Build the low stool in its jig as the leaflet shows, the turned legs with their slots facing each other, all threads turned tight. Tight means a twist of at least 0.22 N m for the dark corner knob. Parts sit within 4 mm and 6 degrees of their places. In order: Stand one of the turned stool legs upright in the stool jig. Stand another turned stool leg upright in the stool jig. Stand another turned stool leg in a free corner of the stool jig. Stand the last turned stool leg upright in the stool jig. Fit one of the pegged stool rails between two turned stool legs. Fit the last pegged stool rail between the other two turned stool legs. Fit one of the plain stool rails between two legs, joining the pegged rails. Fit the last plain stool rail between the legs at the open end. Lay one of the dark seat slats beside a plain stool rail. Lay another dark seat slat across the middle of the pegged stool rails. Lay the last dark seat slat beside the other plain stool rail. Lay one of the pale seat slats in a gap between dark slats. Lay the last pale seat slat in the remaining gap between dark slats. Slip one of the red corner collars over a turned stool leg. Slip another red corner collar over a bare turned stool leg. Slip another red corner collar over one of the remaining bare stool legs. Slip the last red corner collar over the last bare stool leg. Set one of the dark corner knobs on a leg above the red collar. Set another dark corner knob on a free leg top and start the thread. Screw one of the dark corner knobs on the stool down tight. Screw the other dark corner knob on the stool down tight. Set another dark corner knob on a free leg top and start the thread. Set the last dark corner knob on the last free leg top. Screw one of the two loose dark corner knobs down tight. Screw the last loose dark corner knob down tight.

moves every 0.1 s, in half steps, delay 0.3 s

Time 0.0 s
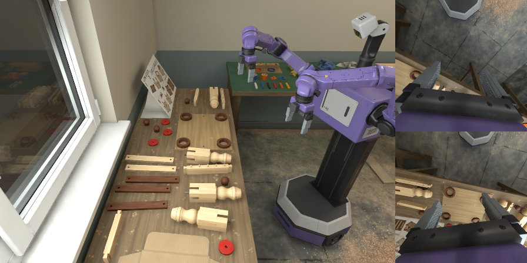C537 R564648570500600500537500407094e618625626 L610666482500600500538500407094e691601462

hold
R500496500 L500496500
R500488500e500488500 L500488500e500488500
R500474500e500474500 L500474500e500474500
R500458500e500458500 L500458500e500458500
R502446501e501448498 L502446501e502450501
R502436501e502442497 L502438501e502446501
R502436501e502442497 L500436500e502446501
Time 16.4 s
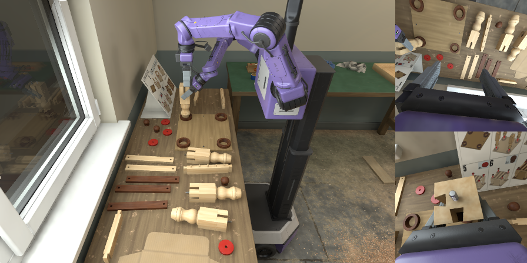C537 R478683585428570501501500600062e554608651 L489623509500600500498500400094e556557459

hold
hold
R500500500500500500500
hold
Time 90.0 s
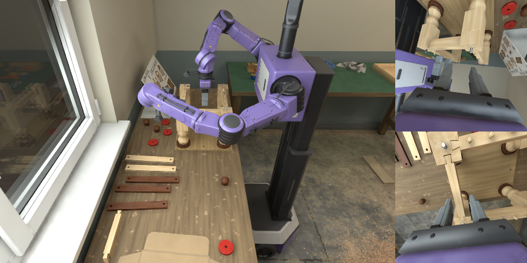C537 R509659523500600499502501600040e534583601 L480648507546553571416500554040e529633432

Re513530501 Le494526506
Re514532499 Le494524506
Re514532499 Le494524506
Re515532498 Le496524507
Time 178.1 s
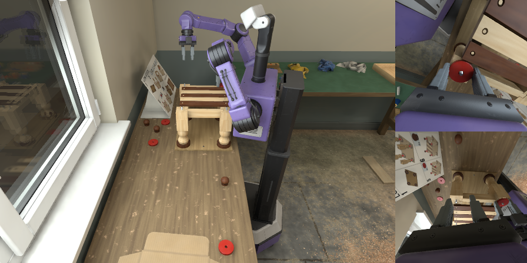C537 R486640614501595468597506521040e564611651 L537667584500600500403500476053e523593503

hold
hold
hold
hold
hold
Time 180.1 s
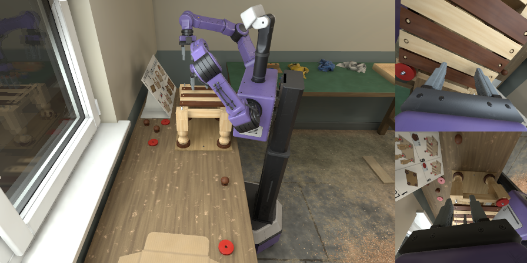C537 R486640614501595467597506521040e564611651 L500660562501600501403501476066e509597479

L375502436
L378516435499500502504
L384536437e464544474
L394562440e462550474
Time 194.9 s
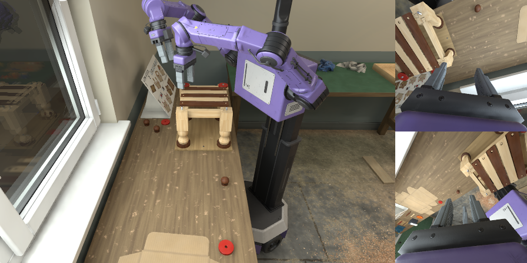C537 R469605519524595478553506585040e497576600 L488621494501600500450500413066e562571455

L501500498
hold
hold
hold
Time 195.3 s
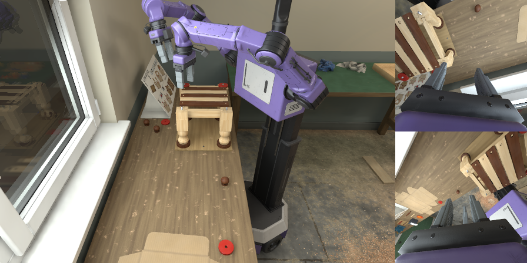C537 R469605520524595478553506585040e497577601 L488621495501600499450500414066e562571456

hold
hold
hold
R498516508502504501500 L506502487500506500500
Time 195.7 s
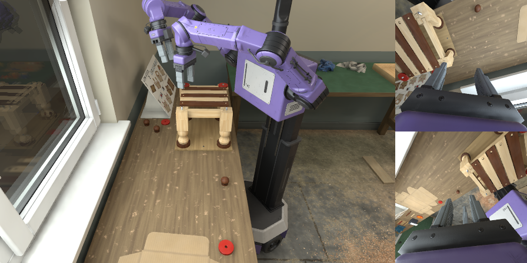C537 R469605520524595478553506585040e497577601 L488621495501600499450500414066e562571456

R495538520504508500500 L509504473500514500500
R490568536506514501500 L515506455500524500500
R485590547508518502500 L519508446500530500500
R482606557510520503500 L519508446500528500500
R480612560512522503504 L515506455500522500500
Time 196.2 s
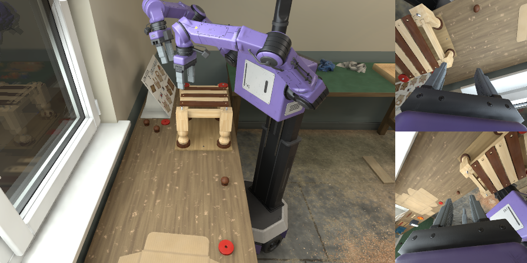C537 R469607521523595478555506584040e497578602 L489621493501600499447500415066e562571454

R482616561512524503500 L509504473500514500500
R481618563512524503509
R481618563511524505500
R481618563511524505508
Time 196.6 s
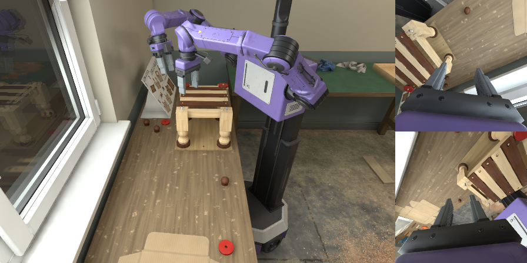C537 R466624529520596481563502577040e496585612 L492622484500600499434500424066e566571446

R481618563511524505500
R482616561511524505508
R482616561511524505500
R482616561511524505505
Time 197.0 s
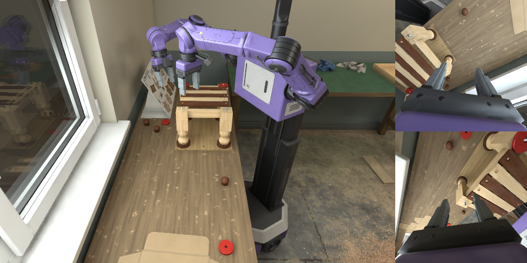C537 R462644540515598485574499567057e497594620 L492623483500600500432500427066e566571444

R481616563510524506500
R481618563510524506500
R481618563510524506500
R481618563510524506504
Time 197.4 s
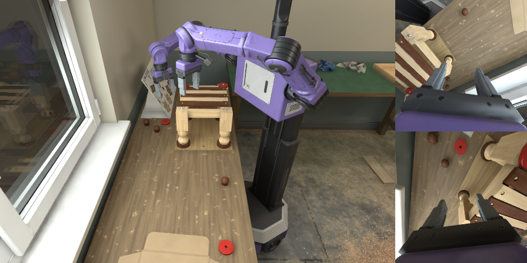C537 R459664550511599489583497556070e498602626 L492623483500600500432500427066e566571444

R481616563509524508500
R481616563509524508500
R482614561509524508500
R482606557508522507500
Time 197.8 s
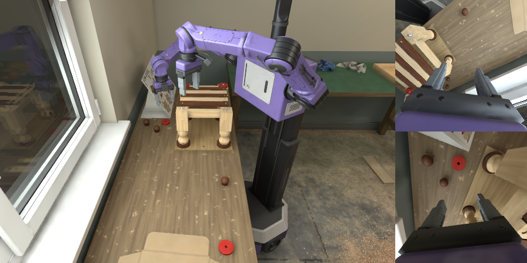C537 R455684561507600494590497543074e500610630 L492623483500600499432500427066e566571444

R485588547506520506500
R488566535504514505500
R495538520502508504500
R497516510
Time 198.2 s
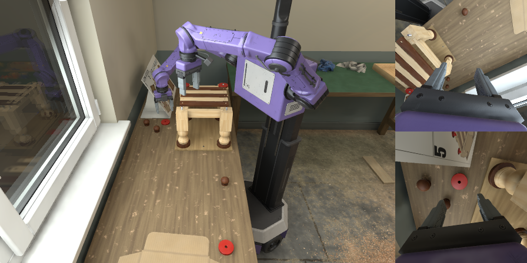C537 R452703571502600498595498530074e500614631 L492623483500600499432500427066e566571444

hold
hold
hold
R501514498
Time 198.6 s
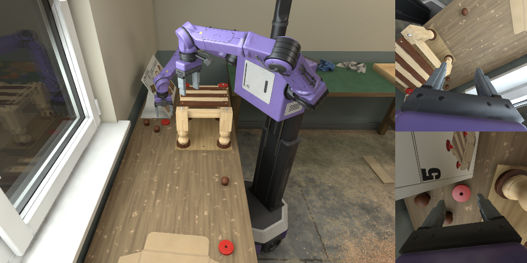C537 R450712576500600500597500524074e499616630 L492623483500600499432500427066e566571444

R501530498
R501550498
R500560500
R500558500
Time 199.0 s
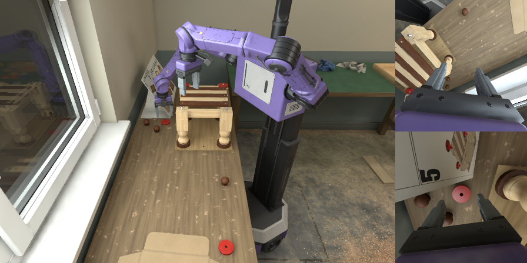C537 R450713576500600500597500524074e499616630 L492623483500600499432500427066e566571444

R502548501
R502528501
hold
hold
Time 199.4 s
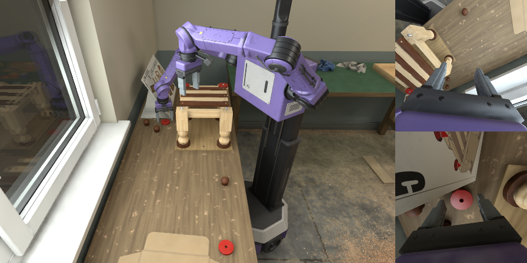C537 R450723576500600500597500524074e495616626 L492623483500600499432500427066e566571444

R501500498500500500466
hold
hold
R500500500
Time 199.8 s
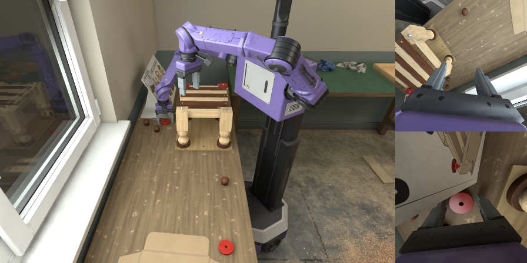C537 R450725576500600500597500524074e494617624 L492623483500600499432500427066e566571444

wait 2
R500480500
R501458498
R505426489
R509404477
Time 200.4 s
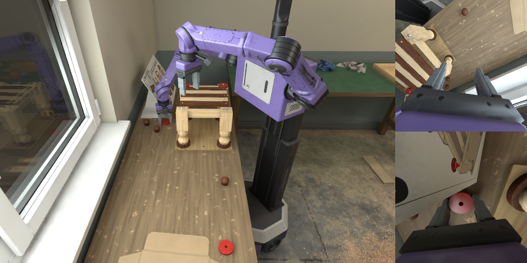C537 R450725576500600500597500524053e494617624 L492623483500600499432500427066e566571444

R515392460
R519388446
R522390434
R523390427
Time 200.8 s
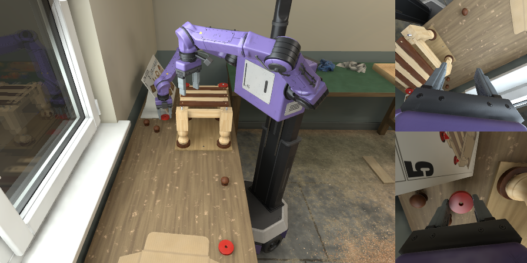C537 R451713574500600500597501524053e497615628 L492623483500600499432500427066e566571444

R525392424
R528392423
R528396423
R529396422
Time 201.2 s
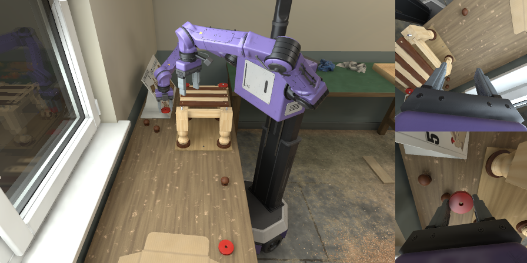C537 R454694563499600500597501524053e499611629 L492623483500600499432500426066e566571444

R530398420
R533400419
R536404417
R543410414
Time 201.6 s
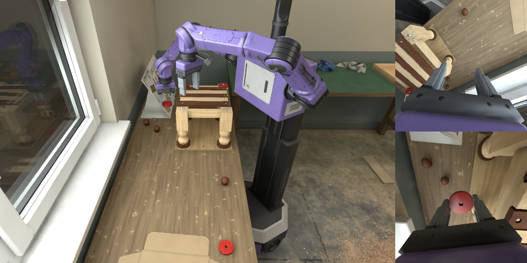C537 R459676550500600500597500524053e496603624 L492623483500600499432500427066e566571444

R557424410
R568442410
R574474416
R574504428
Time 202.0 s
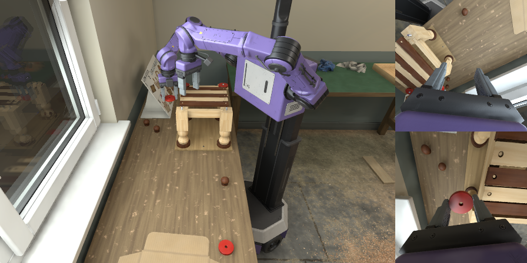C537 R466660536500600500597500524053e494594615 L492623483500600499432500427066e566571444

R553528450
R530538474
R512532488
R504520498
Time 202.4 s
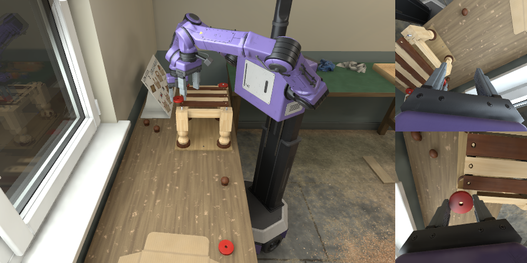C537 R478656522500600501597500524053e491588605 L492623483500600499432500427066e566571444

R502510501
hold
hold
hold
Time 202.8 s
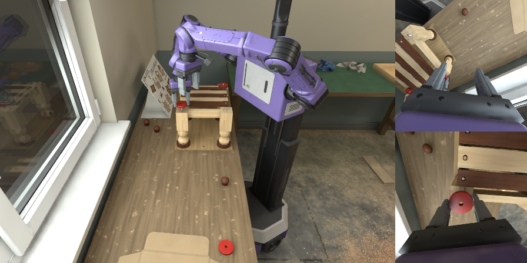C537 R481661520500600500597500524053e490589602 L492623483500600499432500427066e566571444

hold
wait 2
R500504500
R502510501
R502514501
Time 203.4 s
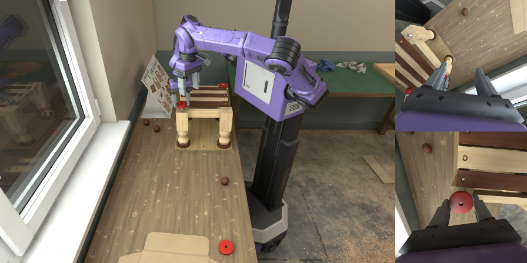C537 R481661520500600500597500524053e489589602 L492623483500600499432500427066e566571444

R502514501
R500510500
hold
hold
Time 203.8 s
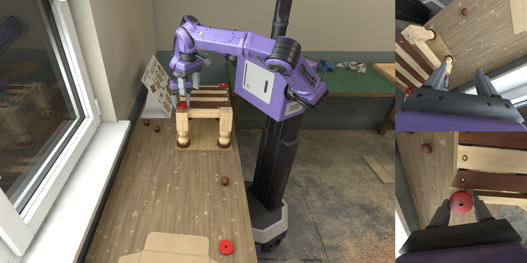C537 R481663520500600500597500524053e489589602 L492623483500600499432500427066e566571444

hold
R502508501
R502516501
R500520500
R500518500
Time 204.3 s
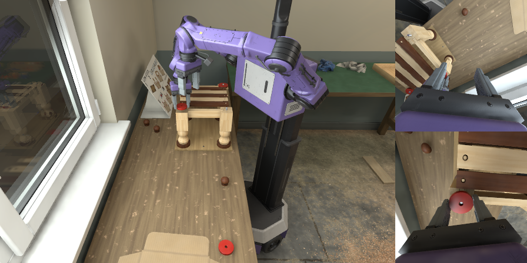C537 R481664520500600500597500524053e489590602 L492623483500600499432500427066e566571444

R500512500
R500506500499502502500
hold
hold
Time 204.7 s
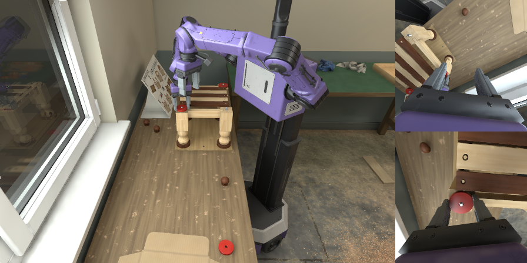C537 R481667520500600500597500524053e488591601 L492623483500600499432500427066e566571444

hold
R500502500500500500513
hold
L500498500
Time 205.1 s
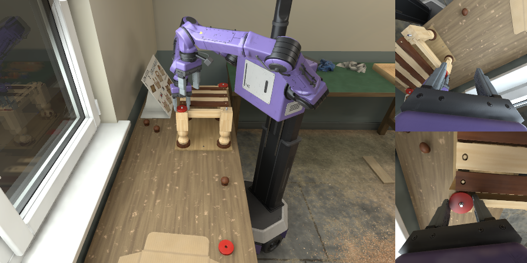C537 R481667520499600500597501524053e488591601 L492622483500600499432500427066e566571444

hold
hold
hold
R500496500 L502500497
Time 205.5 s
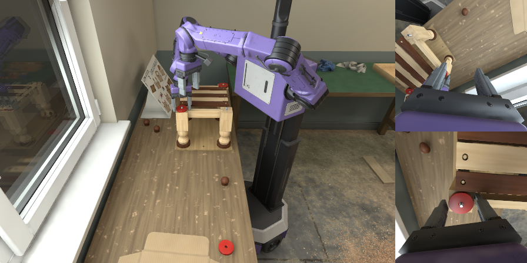C537 R481667520500600500597500524066e488591601 L492622483500600499432500427066e566571444

R500484500 L505512484
R501468498500502500500 L511526467e509512466
R499452495500510500500 L518548443e517522445
R496446491500522500500 L524564421e526528429
R492460486501536498500 L528576407501502498500e533532422
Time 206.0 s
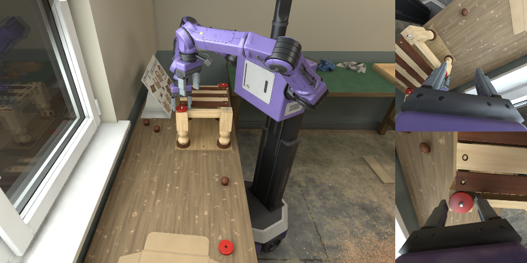C537 R481666520500600500597501524066e488591602 L493623482500600499432500427066e567571444

R486478485501544498500 L531580399e538536422
R488496488501542498500 L531582399500502500500e539540423
R490502489500532500500 L531582399500502500500e542544427
R494502494500518500500 L531582399e543546433
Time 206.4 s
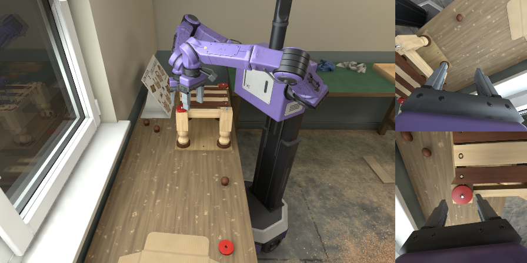C537 R480658519500600500600500510066e490588601 L497634469500600500432500427066e571575433

L532582398500502500503e544548438
L532582398e544550443
L532584398e544552447
L531584399e542552453
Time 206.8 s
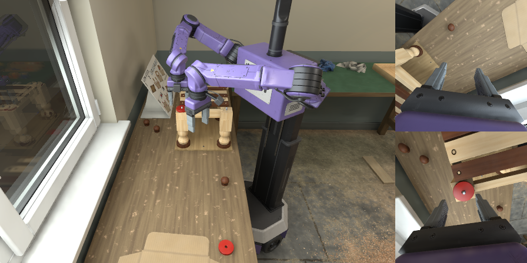C537 R478658517500600500600500492066e489588599 L502648452500600500431500428066e578582421

L531584399500502500500e544550459
L531582399e542552462
L532582398500502500504e541552467
L532582398e539552470
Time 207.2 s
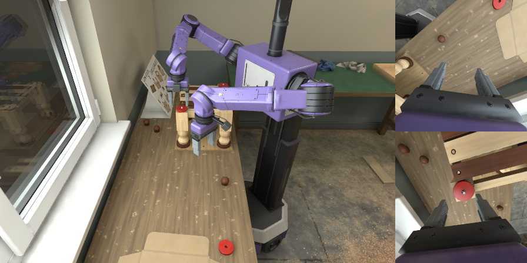C537 R478658517500600500600500492066e489588599 L507662435500600500431500428069e585591411

L532582398e536550475
L532582398e531548479
L531582399498502499500e526546483
L531584399
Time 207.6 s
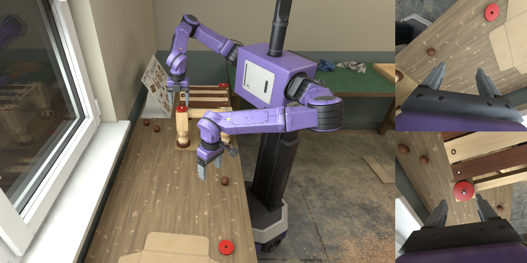C537 R478658517500600500600500492066e489588599 L513676417500600501430501429073e592600405

L531584399
L532584398499502502500
L532582398
L531580399
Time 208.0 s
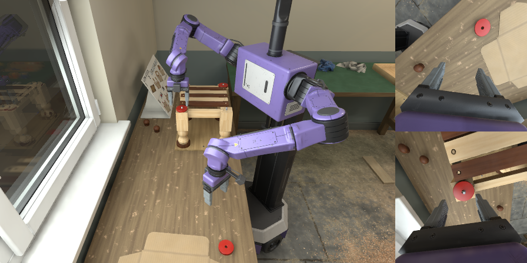C537 R478658517500600500600500492066e489588599 L518690400501600501429501429073e597608402

L528574407
L523562423e494538499
L516546442e493532500
L508526467
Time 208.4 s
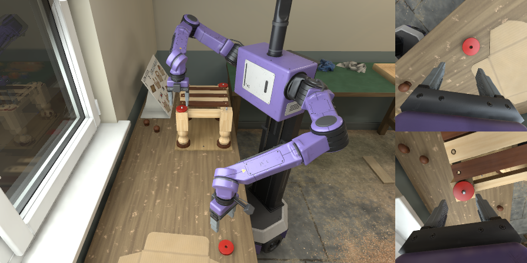C537 R478658517500600500600500492066e489588599 L524704383501600501429501430073e598615401

hold
hold
hold
hold
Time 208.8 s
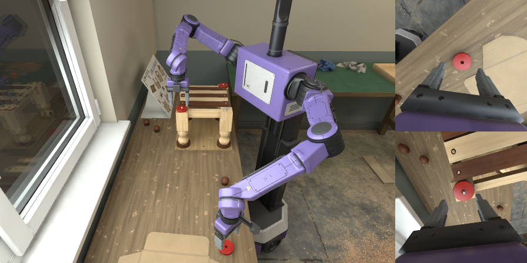C537 R478658517500600500600500492066e489588599 L527712374500600501429501430073e597620401

hold
L498514499500502500500
L498530499
L498550499
L498562499
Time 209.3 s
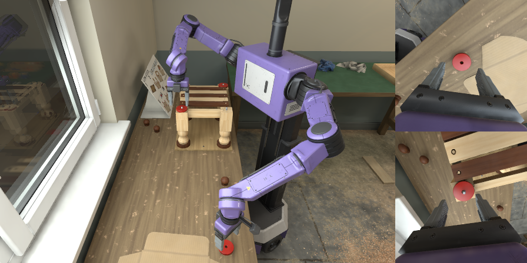C537 R478658517500600500600500492066e489588599 L527712374500600500429500430073e597621401

L498560499
L500550500
L500530500
hold
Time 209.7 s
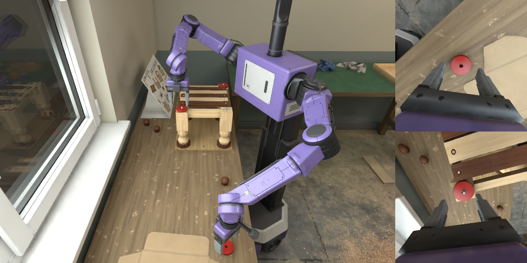C537 R478658517500600500600500492066e489588599 L526719374500600500428501431073e594624402

hold
L500502500500500500467
hold
hold
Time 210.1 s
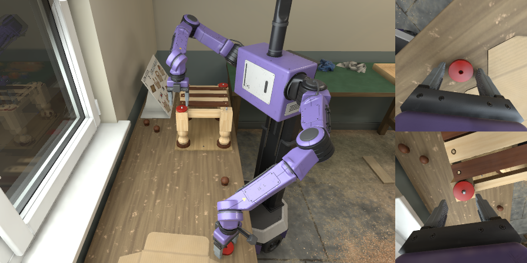C537 R478658517500600500600500492066e489588599 L526725373500600500428500431073e591627403

L502500501
hold
hold
hold
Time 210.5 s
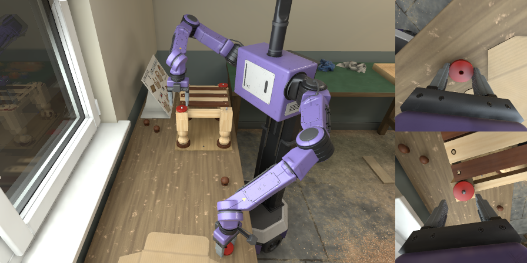C537 R478658517500600500600500492066e489588599 L526725373500600500428500431053e591627403

L500480500
L501458505
L502428524500502500500e535462488
Re500498500 L505414550500506500500e548456487
L505414580500508500500e551456489
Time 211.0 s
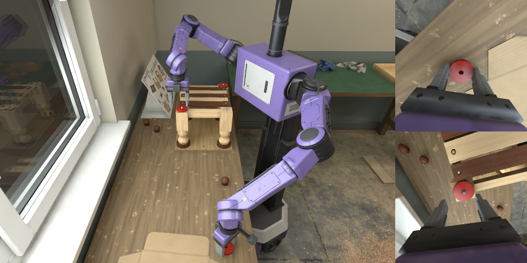C537 R478658517500600500600500492066e489588599 L526725374500600500428500431053e592627403

L508424603501512498500
L510436618501512498500
L510442626501514498500
L511448628501512498500
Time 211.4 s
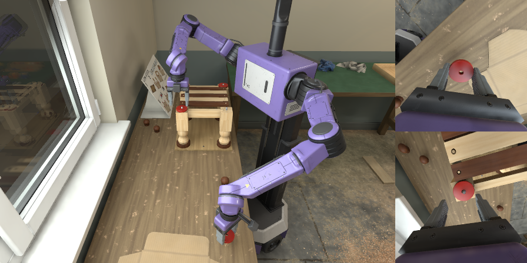C537 R478658517500600500600500492066e489588599 L527712380500600500426500432053e599619401

L513448629501514498500e513476501
L510448630501514498500e506478501
L510448630501514498500
L511448628501512498500
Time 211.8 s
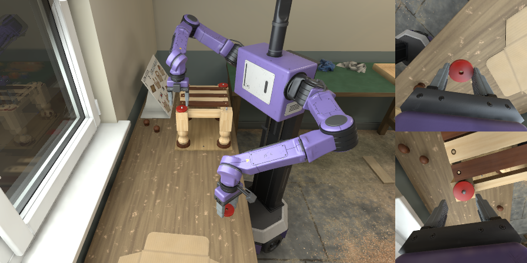C537 R478658517500600500600500492066e489588599 L528702400500600500422500438053e605613400

L511448628503512499500
L511448628503514499500
L510450630503514499500e461466514
L511450628500514500500e451464519
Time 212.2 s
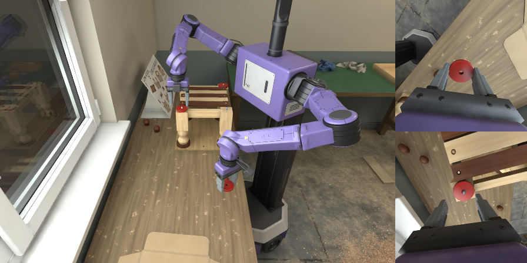C537 R478658517500600500600500492066e489588599 L529693422500600500417500444053e605609401

L511450628500514500500e446460523
L511448628500514500500e440454529
L510448630501512498500e433450537
L512448631501512498500e429450544
